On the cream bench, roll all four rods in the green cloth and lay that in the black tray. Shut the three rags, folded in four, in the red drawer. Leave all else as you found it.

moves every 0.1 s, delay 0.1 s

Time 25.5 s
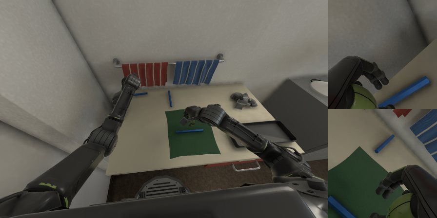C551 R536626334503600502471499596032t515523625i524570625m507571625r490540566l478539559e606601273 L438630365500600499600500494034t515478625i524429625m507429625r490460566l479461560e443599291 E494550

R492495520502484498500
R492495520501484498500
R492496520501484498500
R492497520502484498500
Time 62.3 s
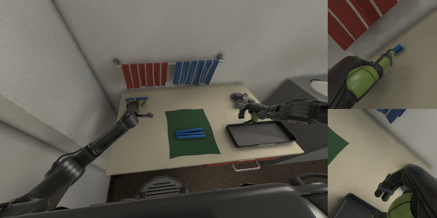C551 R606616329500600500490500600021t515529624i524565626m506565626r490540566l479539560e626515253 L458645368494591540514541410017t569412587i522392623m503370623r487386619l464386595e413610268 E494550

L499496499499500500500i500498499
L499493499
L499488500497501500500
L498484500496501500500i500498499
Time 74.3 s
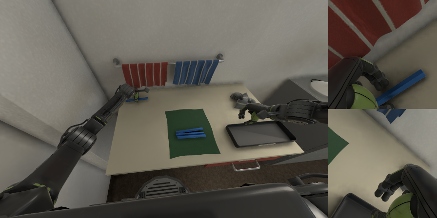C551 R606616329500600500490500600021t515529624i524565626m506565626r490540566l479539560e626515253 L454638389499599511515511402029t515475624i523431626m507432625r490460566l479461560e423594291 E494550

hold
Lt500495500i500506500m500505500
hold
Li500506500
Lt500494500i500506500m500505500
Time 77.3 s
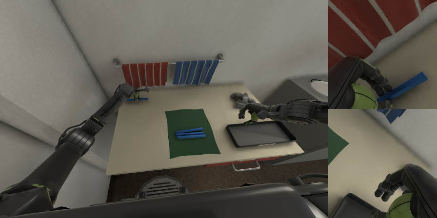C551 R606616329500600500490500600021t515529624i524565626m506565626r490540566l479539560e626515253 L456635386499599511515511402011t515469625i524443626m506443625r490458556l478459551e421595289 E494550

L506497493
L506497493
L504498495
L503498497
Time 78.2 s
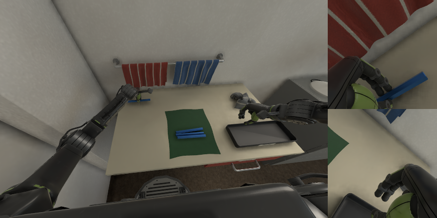C551 R606616329500600500490500600021t515529624i524565626m506565626r490540566l479539560e626515253 L459634382499599511515511402011t515469625i524443626m506443625r490458556l478459551e422596288 E494550

L512496493
L520496489499501500500
L525495486
L531494482499501500500e511502502
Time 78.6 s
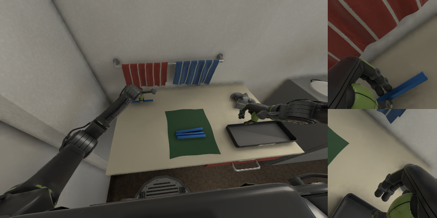C551 R606616329500600500490500600021t515529624i524565626m506565626r490540566l479539560e626515253 L466633379499599510514510402011t515469625i524443626m506443625r490458556l478459551e423597288 E494550

L535494479i498508497r500499499l500500499e513503502
L535494479499500500500e516504502
L536495478498500499500
L535495477498501499500
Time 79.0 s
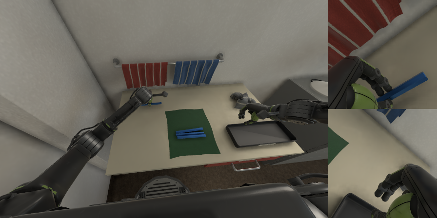C551 R606616329500600500490500600021t515529624i524565626m506565626r490540566l479539560e626515253 L481631370499600509514509401011t514469625i524444626m506443625r490457555l478458551e429599289 E494550

L535495476
L535496476499501500500
L535496476
L535496476499501500500
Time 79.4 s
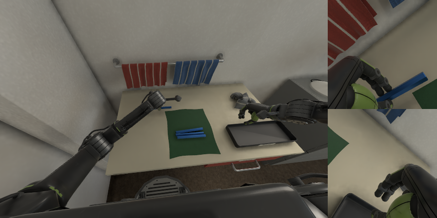C551 R606616329500600500490500600021t515529624i524565626m506565626r490540566l479539560e626514253 L497629360499600507512507401011t514469625i524444626m506443625r490457555l478459551e437601289 E494550

L535496476498502500500
L534496475e518495504
L533496473499501500500e512487511
L531496473499501500500t503487496e511483514
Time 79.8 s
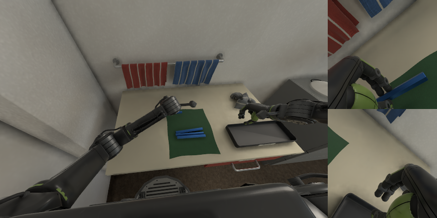C551 R606616329500600500490500600021t515529624i524565626m506565626r490540566l479539560e626515253 L512628350499600505510505401011t514469625i524444626m506443625r490457555l478459551e447602289 E494550

L531498471499501499500e513481514
L530499470498501499500e515482512
L528499468e518484510
L527500467498500500500e520483509
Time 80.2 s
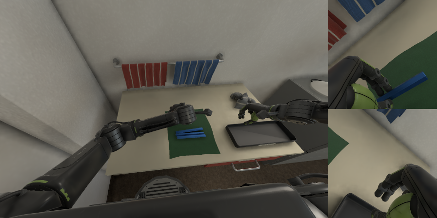C551 R606616329500600500490500600021t515529624i524565626m506565626r490540566l479539560e626515253 L526628337500600504509504400011t515469625i524444626m506443625r490457555l478458551e452594294 E494550

L525501467e521481508
L521501469498500500500e519482507
L517502472498500499500e518489503
L513501478
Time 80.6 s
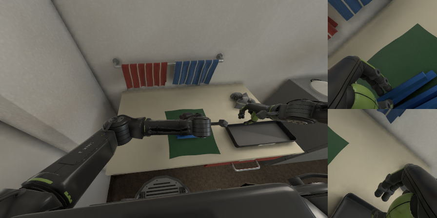C551 R606616329500600500491500600021t515529624i524565626m506565626r490540566l479539560e625515253 L536629323500600502509502400011t515469625i524444626m506443625r490457555l478459551e460587298 E494550

L508500485499500500500
L503500492
L501499497
hold
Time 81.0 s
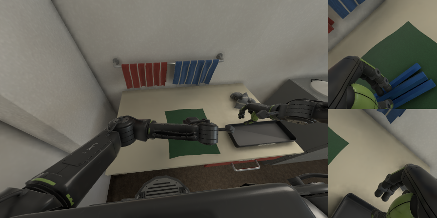C551 R606616329500600500490500600021t515529624i524565626m506565626r490540566l479539560e625514253 L539629318500600501509501400011t515469625i524444626m506443625r490457555l478459551e464587297 E494550

hold
L499504500
L498508500500499499500
L498510500
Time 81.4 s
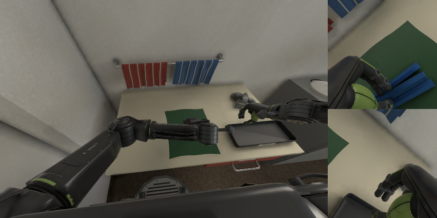C551 R606616329500600500490500600021t515529624i524565626m506565626r490540566l479539560e625514253 L539631318500600500510500400011t515469625i524444626m506443625r490457555l478459551e464587297 E494550

L499509501500499500500
L499505500
hold
hold
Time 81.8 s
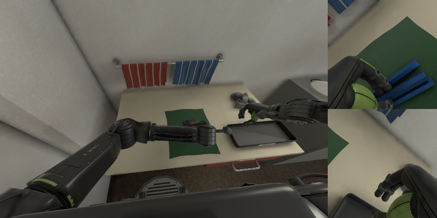C551 R606616329500600500490500600021t515529624i524565626m506565626r490540566l479539560e625514253 L539634318500600500511500401011t515469625i524444626m506443625r490457555l478459551e464589296 E494550

hold
hold
Lt501490498i498506498m500504499
Lt500497499i499502499m500501499
Lt500501500i500499500m500499500
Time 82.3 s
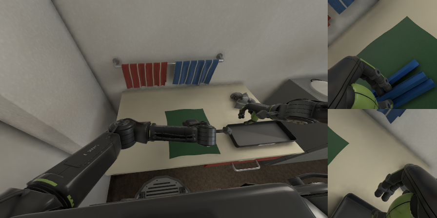C551 R606616329500600500490500600021t515529624i524565626m506565626r490540566l479539560e625514253 L539634318500600500511500401011t515469625i524444626m506443625r490457555l478459551e464589296 E494550

Lt500503500i501497500m500496500
Lt500505500i500495500m500495500
Lt500506500i500489500m500491500r500502504l500501503
Lt500502500i500491500r500501504
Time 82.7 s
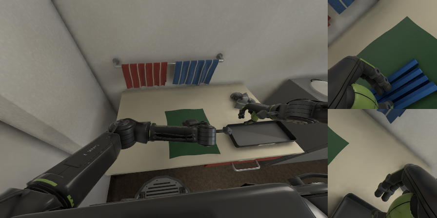C551 R606616329500600500490500600021t515529624i524565626m506565626r490540566l479539560e625514253 L539634318500600500511500401017t515472625i524441626m506440625r490457555l478459551e464589296 E494550

Lr500502507l501502506
Li500499500r500501504l501501503
hold
Lr500500502l500500502
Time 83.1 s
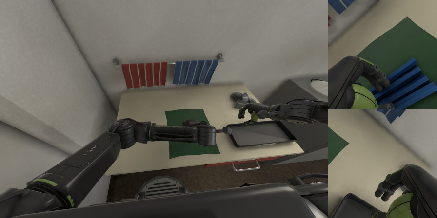C551 R606616329500600500490500600021t515529624i524565626m506565626r490540566l479539560e625514253 L539634318500600500511500401027t515474625i524432626m506433625r490459562l479461556e464589296 E494550

hold
Lr500500502
Lr500500502l500500502
Lr500500502
Lt500505499i500495499m500495500
L499494499i500494499m500494500l501500501
L499488499500501500500t500505500i500495500
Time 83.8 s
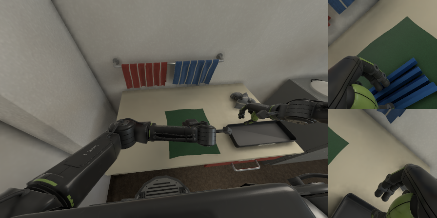C551 R606616329500600500490500600021t515529624i524565626m506565626r490540566l479539560e625514253 L539634318500600500511500401031t515476624i524431625m506430625r490459566l478461559e464589296 E494550

L498483500500504500500
L496481500500507500500
L492483500500510500500
L488487501500512500500e480490509
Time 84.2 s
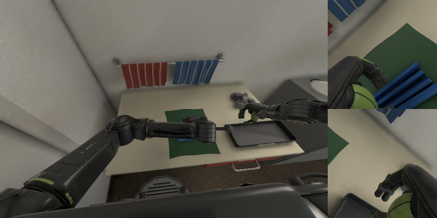C551 R606616329500600500490500600021t515529624i524565626m506565626r490540566l479539560e625514253 L538627319500600500503500400038t514480625i524427626m506427625r490459566l479461560e462586298 E494550

L486490502500513500500
L485493501500512500500
L485496501500511499500
L487498501500510499500
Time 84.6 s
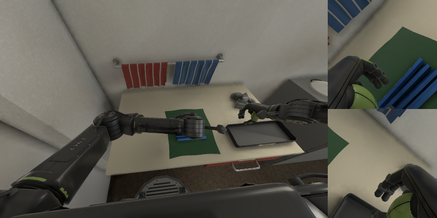C551 R606616329500600500490500600021t515529624i524565626m506565626r490540566l479539560e626515253 L532624319500600500485500401038t514480625i524427626m506427625r490459566l479461560e452583301 E494550

L490498501500508500500
L493498500500505500500
L496499499
L498499499
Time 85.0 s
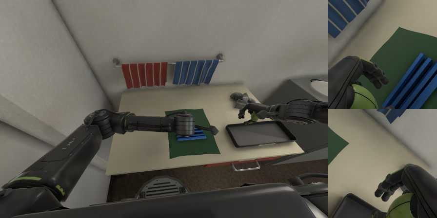C551 R606616329500600500490500600021t515529624i524565626m506565626r490540566l479539560e626515253 L529623320501600500475500403038t514480625i524427626m506427625r490459566l479461560e445583302 E494550

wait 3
L498499499
R498499499 B500499500
R497499499 L497499499 B500498500
R496498499 L497499499 B500497500
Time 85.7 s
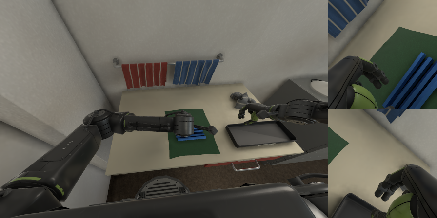C551 R606616329500600500491500600021t515529624i524565626m506565626r490540566l479539560e626515253 L528623320501600500475500403038t514480625i524427626m506427625r490459566l479461560e444583302 E494550

R496498499 L497499499 B500497500
R496499499 L496499499 B500497500
R495499498 L495499499 B500496500
R494498498 L494499498 B500495500
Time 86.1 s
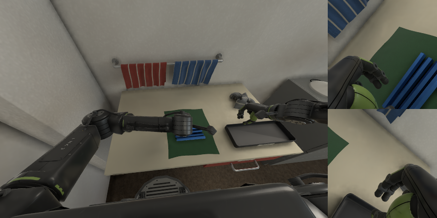C551 R604616329500600500491500600021t515529624i524565626m506565626r490540566l479539560e626515253 L527624320501600500475500403038t514480625i524427626m506427625r490459566l479461560e443583302 E494550

R494499498 L494499498 B500495500
R494499499 L494499499 B500495500
R493499499 L493499499 B500494500
R492498499 L493499499 B500493500
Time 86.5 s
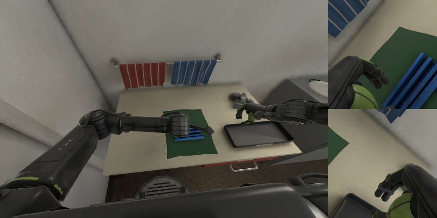C551 R602616329500600500490500600021t515529624i524565626m506565626r490540566l479539560e627517252 L525624320501600500475500403038t514480625i524427626m506427625r490459566l479461560e441583301 E494550

R493499499 L493499499 B500493500
R492499498 L492499498 B499493500
R491499498 L491499498e493496501 B499492500
R491498498 L491499498 B500492500
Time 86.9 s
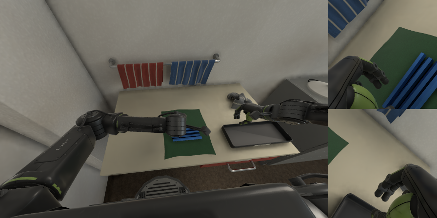C551 R599616328500600500491500600021t515529624i524565626m506565626r490540566l479539560e627518252 L522624320501600500475500403038t514480625i524427626m506427625r490459566l479461560e438583301 E494550

R491499498 L491499499 B500492500
R490499499 L490499499 B500491500
R490499499 L490499498 B500491500
R490499498 L491499498 B500491500
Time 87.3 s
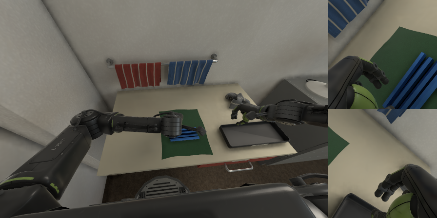C551 R595616328500600500490500600021t515529624i524565626m506565626r490540566l479539560e629521252 L518624320501600500475500403038t514480625i524427626m506427625r490459566l479461560e434582301 E494550

R490499498 L490499498 B500490500
R489498498 L489499498 B500490500
R489499498 L489499498 B500490500
R489499498 L489499498 B499490500
